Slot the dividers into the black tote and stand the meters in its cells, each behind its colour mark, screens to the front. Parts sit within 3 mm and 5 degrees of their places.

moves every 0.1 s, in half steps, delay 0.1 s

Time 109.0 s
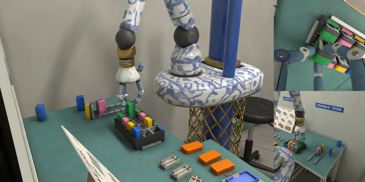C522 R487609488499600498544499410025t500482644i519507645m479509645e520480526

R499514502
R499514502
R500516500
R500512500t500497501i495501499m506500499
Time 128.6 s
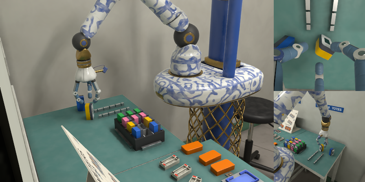C522 R442614513500600500501500400048t500468647i528516646m473516647e495495537

R501522498t500508500i493496500m508496500
R500518500t500512500i490494500m511494500
R501512503t500511500i490494500
R500508500t500505500i496497500
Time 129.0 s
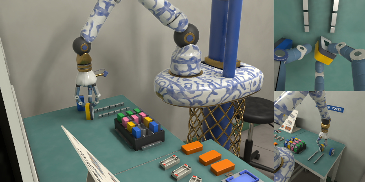C522 R442619513500600500500500400032t500477647i522512647m479512647e493497536

R500504500i498499499m504498498
Rt500502498i494498497m508497496
Rt500506497i489495495m512495494
Rm512495495
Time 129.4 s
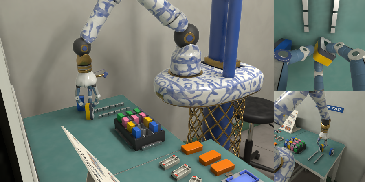C522 R442619513500600500500500400026t500481646i521510647m480509647e492497536

hold
Rm511497496
R500496500
R500480500
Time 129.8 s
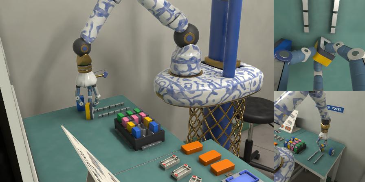C522 R442619513500600500500500400023t500485644i521508646m481507646e492497536

R503460499
R513436492500496500500
R526418477500492500500
R552410458502486501500
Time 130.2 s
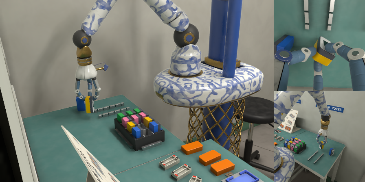C522 R443609511499600500502500400023t500485644i521508646m481507646e497493537

R574414440503480499500
R586432429501478498500
R591456427501476498500
R594478426503474499500m511498496
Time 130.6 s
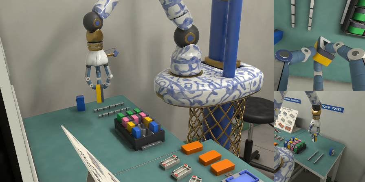C522 R459593498499600501516501401023t500485644i521508646m481507646e513482535

R594494424503474499500
R592500425501476498500
R591502427501476498500
R589512428501476498500i489498496
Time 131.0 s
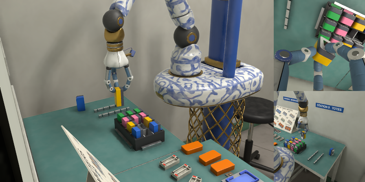C522 R479591482498600502534503406023t500485644i521508646m481508646e522479530

R582526434501478498500
R560536450501484498500
R537538470501490498500
R517524487
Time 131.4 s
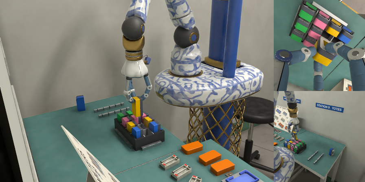C522 R495597469498600504547504412023t500485644i521509646m481508646e523480523

R506508496
hold
hold
R498516499498500499500
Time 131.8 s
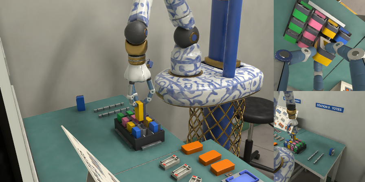C522 R496599468499600503548504412023t500485644i521509646m481508646e521481521

R498534499
R500536500
R500530500e478514491
R502528501m512498496e480514491
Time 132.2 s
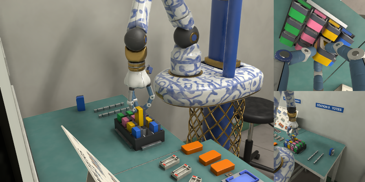C522 R496606468499600503548503412023t500485644i521509646m481508646e518483518

R499526502e485512487
R499520502
R499514502
R499514502
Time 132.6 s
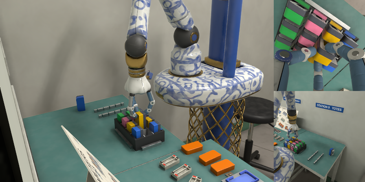C522 R496611468499600503548503412023t500485644i521509646m481508646e515486516

R500514500t500501500i491498497m509499497
R500510500t500501500i497499499m503500499
R500506500t500499500i501500500m499500500
Rt500498500i501501500m499501500
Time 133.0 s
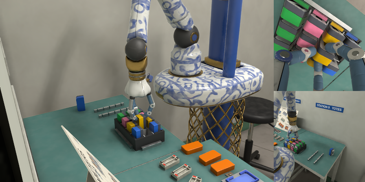C522 R496614468499600503548503412024t500485645i522508646m480508647e513487515

Rt500497500i501501500m499501500
Rt500497500i502502500m498501500
Rt500493501i504504500m495503500
Rt500490501i504505500m495505500
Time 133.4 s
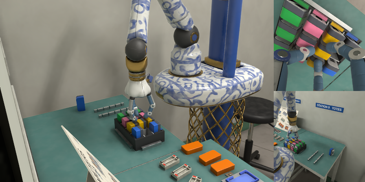C522 R496614468499600503548503412029t500482645i524510646m478509647e513487514

Rt500491502i502504500m496505500
Rt500494501
R497498501t500497501m499502500
R490488511500498500500t500498500
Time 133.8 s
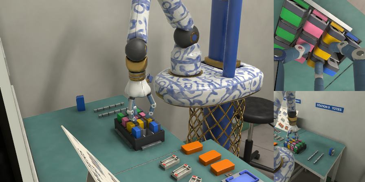C522 R496614468499600503548503412042t500472646i526514647m474514647e513487514

R477478524500496500500m500501500
R456480545500494500500t500499500
R436488561500492500500t500498500i502502500m499501500
R424494572498492499500t500498500
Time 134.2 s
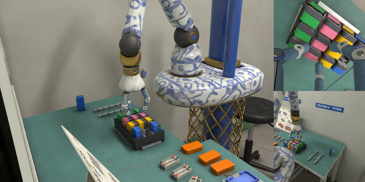C522 R489610475499600502551503414044t500470646i526514647m474515647e513485520

R420498577498492499500
R419498579500490500500m499501500
R419500579500490500500
R419500579500490500500
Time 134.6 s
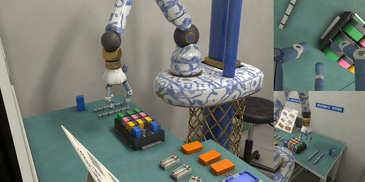C522 R472610492500600501557501418047t500468646i528516647m473516647e508485531

R419500579500490500500
R419500579499490502500
R419500579499492502500
R418500578499492502500
